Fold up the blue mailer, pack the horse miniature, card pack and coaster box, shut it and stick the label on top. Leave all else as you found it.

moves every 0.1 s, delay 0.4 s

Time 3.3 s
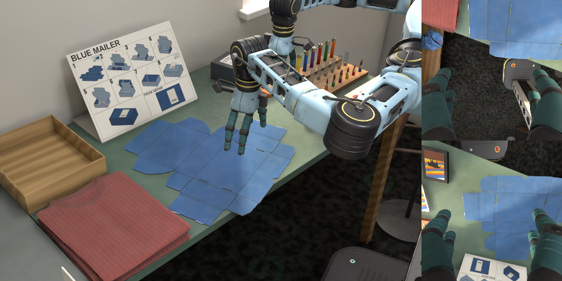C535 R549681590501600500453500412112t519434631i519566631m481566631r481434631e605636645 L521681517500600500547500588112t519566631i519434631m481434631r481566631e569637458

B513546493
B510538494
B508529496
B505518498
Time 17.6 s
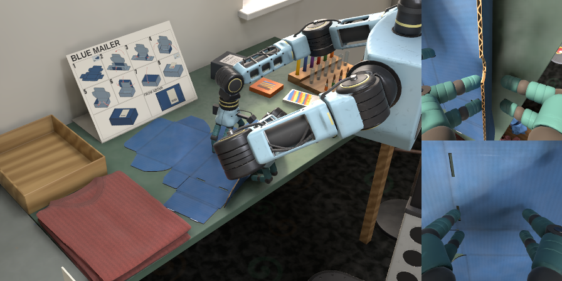C535 R515738589500600500450500413087t519448631i519551631m481552631r481449631e584661616 L530741552468593520579537451019t519517610i519482609m481482609r481518609e518665476

Lt500494500i500505500m500505500r500495500
Li500505500m500505500r500495500
R503499501 L502500502t500500499i500500499m500500499r500495500
R508499505 L507500506500501500500t500497497i500503497m500503497r500498498
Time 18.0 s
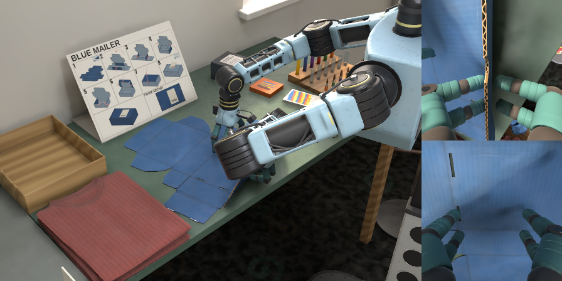C535 R515738589500600500450500413087t519448631i519551631m481552631r481449631e584661616 L530741552468593520579537451006t519510610i519487609m481487609r481513609e518665476

R514499510 L513500511t500494495i500508494m500508494r500495495
R518500515 L518500514t500492493i500512491m500512491r500491491
R521500517 L521499516500501500500t500492494i500512491
R522500517 L522499516m500509493
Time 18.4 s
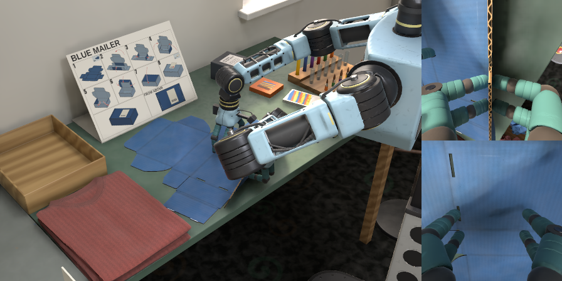C535 R515738589500600500450500413087t519448631i519551631m481552631r481449631e584661616 L530741552468593520579537451000t519506611i519490610m481491610r481507610e518665476

R522500516 L522499516500502500500
R522500516 L522500516
R520500515 L520500515t500495496i500508494m500506495r500494495
R515499511 L515500511t500499499i500502499m500502499r500498499
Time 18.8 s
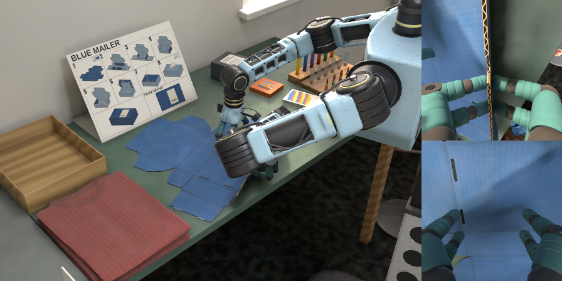C535 R519738593500600500450500413087t519448631i519551631m481552631r481449631e587661622 L534741556469593520579537451000t519505609i519491609m481493608r481506608e519667480

R509499507 L509499506500501500500t500501500i500499500m500499500r500501500
Lt500503500i500497500m500496500r500503500
Lt500507500i500495500m500495500r500505500
L501500500t500516499i500484500m500483500r500517500
